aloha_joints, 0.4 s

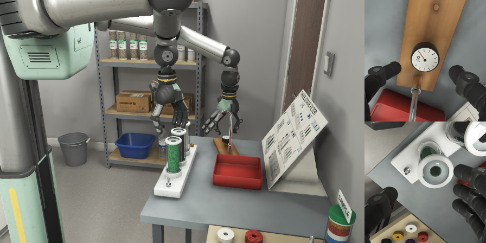R joints 100 20 -108 122 -71 -3 147, 402 -51 1074, 4 3 -100, 74 67 4, 65, tips 0 -42 145, 23 40 147, 0 40 146, -23 40 147. L joints 80 20 -108 51 -68 6 -44, 649 224 944, 0 -1 -100, 98 22 0, 55, tips 0 37 145, 23 -102 129, 0 -36 147, -23 -102 129. Torso joints 910. Base. Camera 414 -976 1429, 3 94 -34, 100 -3 0
[1.403, 0.356, -1.877, 0.897, -1.178, 0.103, -0.766, 0.44, 0.000, 0.037, 0.145, 0.023, -0.102, 0.129, 0.000, -0.036, 0.147, -0.023, -0.102, 0.129, 1.738, 0.353, -1.892, 2.121, -1.245, -0.045, 2.571, 0.51, 0.000, -0.042, 0.145, 0.023, 0.040, 0.147, 0.000, 0.040, 0.146, -0.023, 0.040, 0.147, 0.910, 0.000, 0.000, 0.000]

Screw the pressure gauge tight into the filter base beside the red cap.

[1.399, 0.350, -1.881, 0.886, -1.174, 0.101, -0.769, 0.44, 0.000, 0.037, 0.145, 0.023, -0.102, 0.129, 0.000, -0.036, 0.147, -0.023, -0.103, 0.129, 1.738, 0.354, -1.892, 2.120, -1.245, -0.044, 2.570, 0.51, 0.000, -0.042, 0.145, 0.023, 0.041, 0.147, 0.000, 0.040, 0.146, -0.023, 0.040, 0.147, 0.910, 0.000, 0.000, 0.000]
